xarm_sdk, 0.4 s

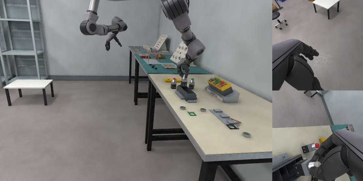R 241 -365 919, 35 -6 -93, 17 98 0, 13, tips 15 32 124, 21 58 125, 5 61 125, -12 43 55, -28 40 51. L 251 345 1023, 40 -8 -92, 49 -82 28, 96, tips 15 12 123, 26 -105 124, 5 -106 125, -16 -106 122, -40 -102 103. Base. Camera -789 -935 1211, 68 65 -34, 70 -71 4
right.set_servo_cartesian([241.0, -365.2, 919.0, 179.8, 20.9, 169.9])
right.set_gripper_position(111)
right.move_thumb(15.2, 31.8, 124.1)
right.move_index(21.4, 57.9, 125.3)
right.move_middle(5.0, 60.9, 125.4)
right.move_ring(-11.8, 42.9, 55.4)
right.move_little(-27.7, 40.0, 50.7)
left.set_servo_cartesian([250.8, 344.6, 1023.4, 162.9, -16.7, 35.8])
left.set_gripper_position(850)
left.move_thumb(15.0, 12.0, 123.1)
left.move_index(25.9, -105.4, 124.4)
left.move_middle(5.0, -106.2, 125.3)
left.move_ring(-16.1, -106.4, 121.7)
left.move_little(-39.7, -102.0, 103.2)
base.move(0.0, 0.0, 0.0)

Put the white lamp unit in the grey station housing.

right.set_servo_cartesian([241.3, -364.7, 907.5, 179.9, 20.9, 169.9])
right.set_gripper_position(0)
right.move_thumb(15.4, 40.2, 121.9)
right.move_index(21.4, 55.6, 125.0)
right.move_middle(5.0, 55.0, 122.8)
right.move_ring(-11.6, 42.7, 55.5)
right.move_little(-27.5, 40.1, 50.6)
left.set_servo_cartesian([250.8, 344.8, 1023.4, 162.9, -16.7, 35.8])
base.move(0.0, 0.1, 0.0)
